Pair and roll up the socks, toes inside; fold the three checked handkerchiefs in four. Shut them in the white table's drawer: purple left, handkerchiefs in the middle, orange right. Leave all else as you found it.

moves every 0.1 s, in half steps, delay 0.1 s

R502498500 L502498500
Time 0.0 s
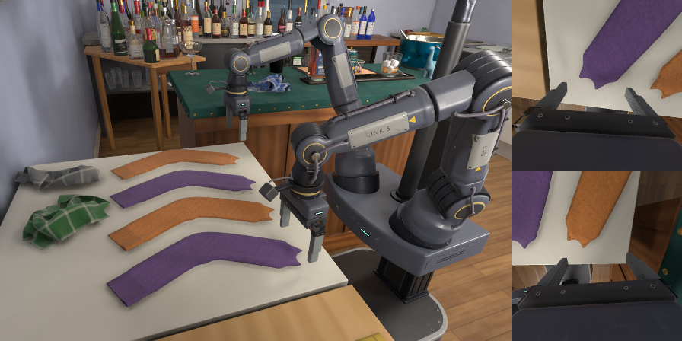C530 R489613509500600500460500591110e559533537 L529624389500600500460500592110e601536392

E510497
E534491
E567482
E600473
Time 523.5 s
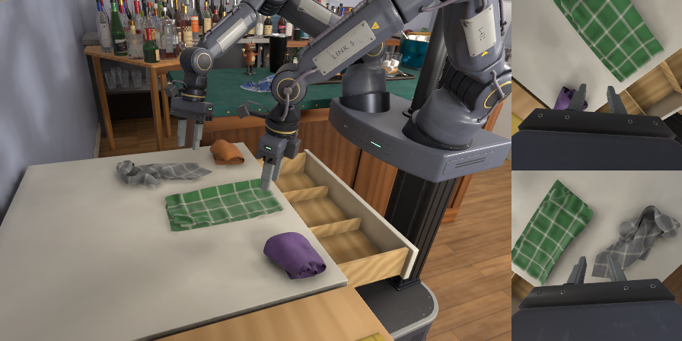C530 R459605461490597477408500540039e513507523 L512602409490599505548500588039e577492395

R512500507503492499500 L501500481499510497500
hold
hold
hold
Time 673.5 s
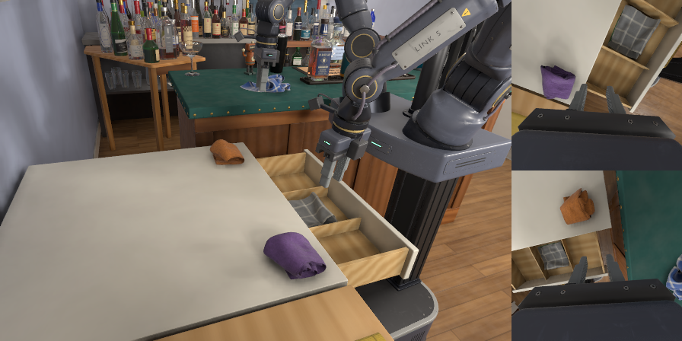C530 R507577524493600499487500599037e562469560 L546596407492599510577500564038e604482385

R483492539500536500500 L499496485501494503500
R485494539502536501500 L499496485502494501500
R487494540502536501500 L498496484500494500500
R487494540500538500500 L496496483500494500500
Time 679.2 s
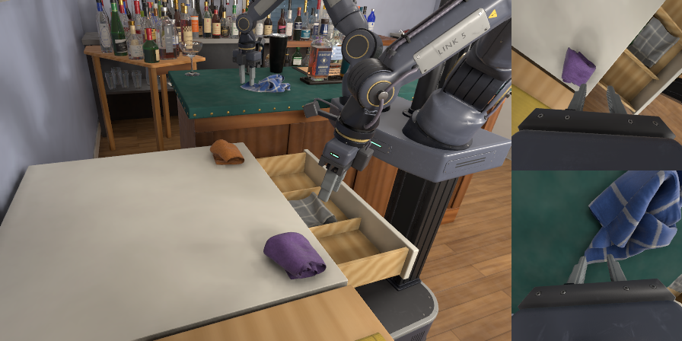C530 R496594591504600505580500440038e549482571 L541593391486598510560500580038e608483382

hold
hold
hold
R502504501
R502508501
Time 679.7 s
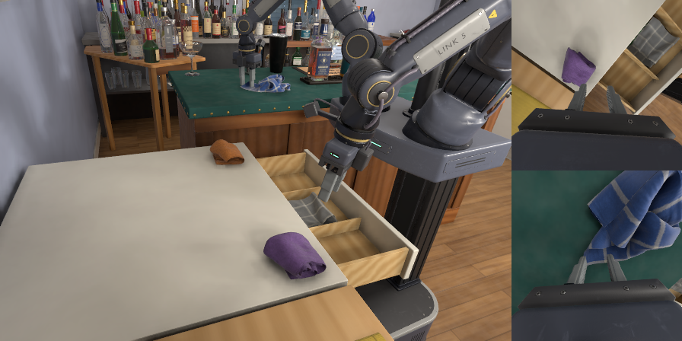C530 R496594591504600505580500440038e548482571 L541594391486598510560500580038e608483382

R502512501
R503510499
R503506499
hold
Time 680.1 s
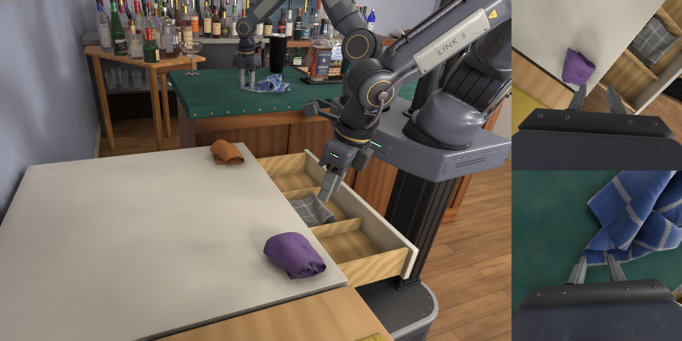C530 R496597591504600505580500440038e547483571 L541594391486598510560500580038e608483382

hold
hold
R502502501
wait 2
R503502499500502500490
R503502499500502500490
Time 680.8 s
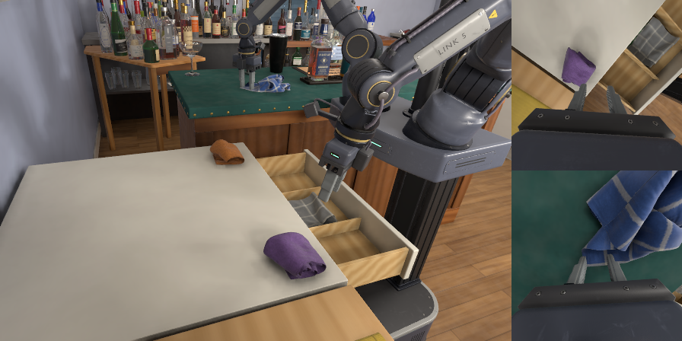C530 R496597591504600505580500440038e547483572 L541594391486598510560500580038e608483382

R502502501500500500490
hold
R504502501500500500503
hold
R504502501500500500496
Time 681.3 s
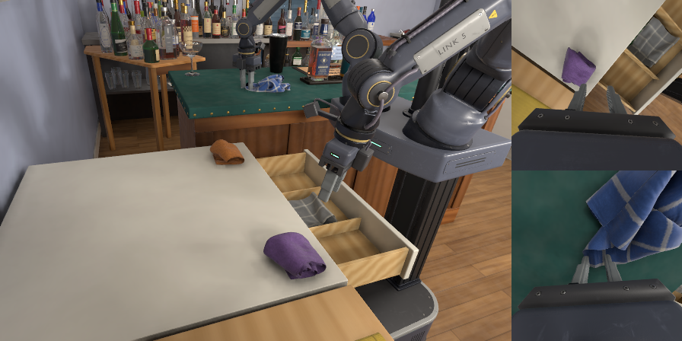C530 R496597591504600505580500440028e547483571 L541594391486598510560500580038e608483382

hold
hold
R503502499
hold
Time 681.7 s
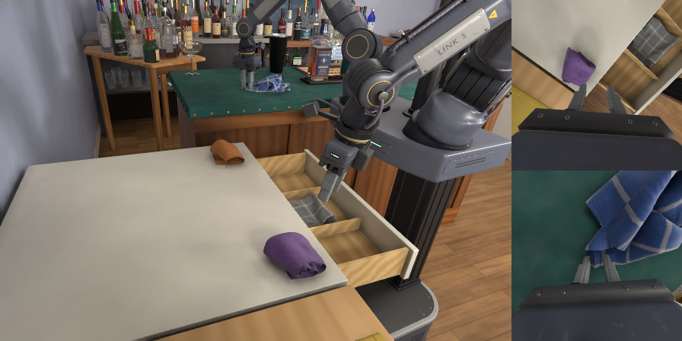C530 R496597591504600505580500440024e547483572 L541594391486598510560500580038e608483382

hold
R503502499500500500493
hold
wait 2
R502502501500500500493
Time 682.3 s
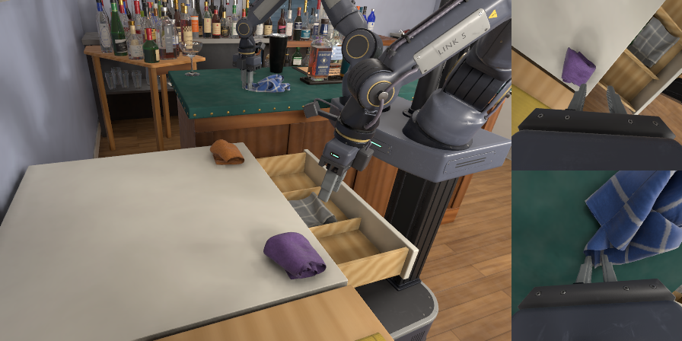C530 R496597591504600505580500440018e547483571 L541594391486598510560500580038e608483382

hold
hold
hold
R502502501500500500497
R502502501500500500497
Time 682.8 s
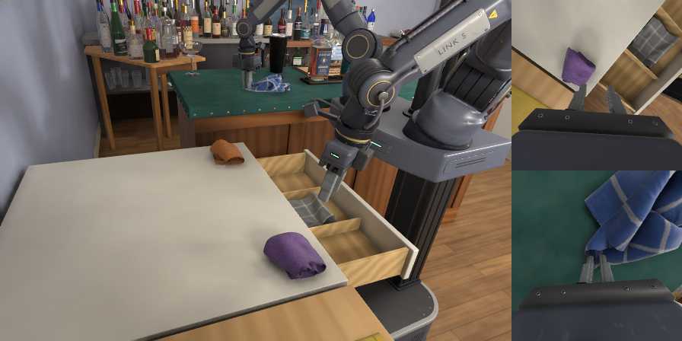C530 R496597591504600505580500440006e547483571 L541594391486598510560500580038e608483382

R504502500500500500495
hold
hold
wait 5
R506486500
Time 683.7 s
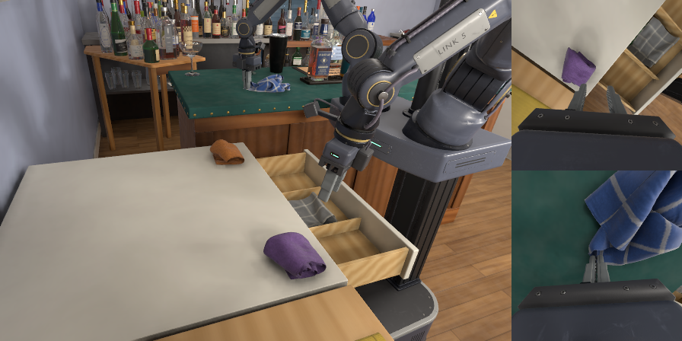C530 R496597591504600505580500440002e547483571 L541594391486598510560500580038e608483382

R509468499
R510448497500498500500
R510436495
R510430495
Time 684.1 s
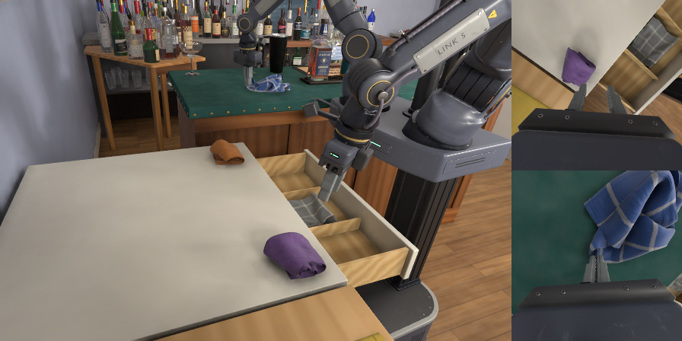C530 R498589591504600505580500440002e553478569 L541593391486598510560500580038e608483382

R511430493500498500500
R508428490502494501500
R507422488503492499500
R508416486503490499500
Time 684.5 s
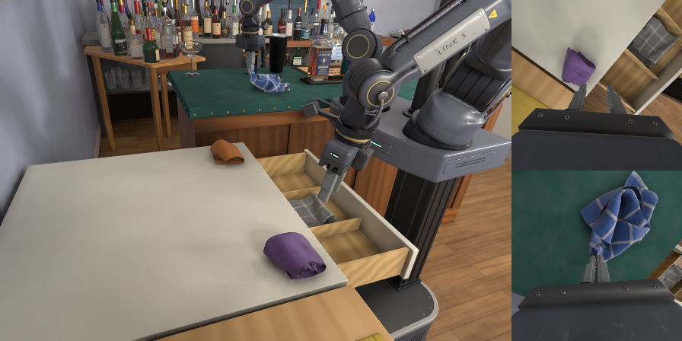C530 R499574589504600506582501443002e561472564 L541593391486598510560500580038e608483382

R510414485503486499500
R512414481503486497500
R512416479503486497500
R514418475503484497500
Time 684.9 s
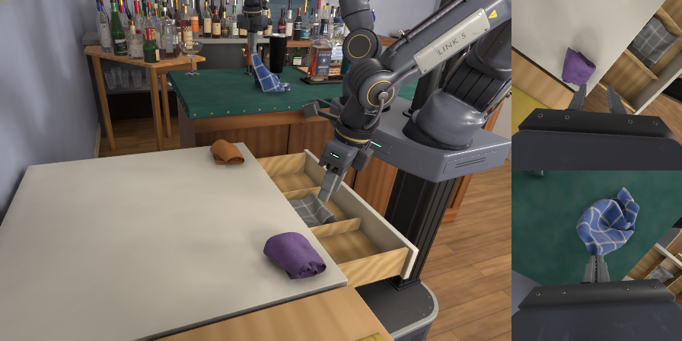C530 R501558586504600509586501449002e567468561 L541593391486598510560500580038e608483382

R514420473503482499500
R514428469503476499500
R514438463503468499500
R513442456503464499500
